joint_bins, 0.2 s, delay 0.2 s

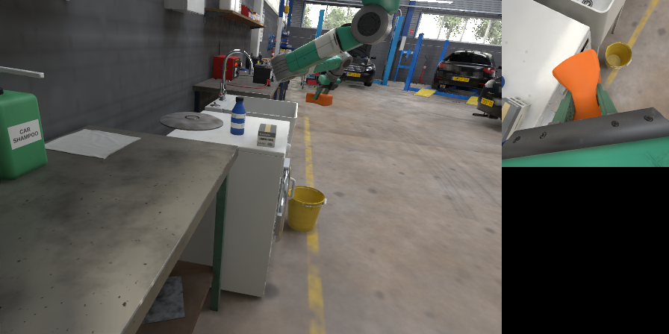R joints 12 61 96 123 -35 -101 92, 163 -436 1049, 35 -29 -89, -65 -76 0, 37. Torso joints 301. Base. Camera 40 1220 1298, 24 -89 -38, -95 -30 9

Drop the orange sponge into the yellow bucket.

128 128 128 128 128 128 128 84 128 137 76 124
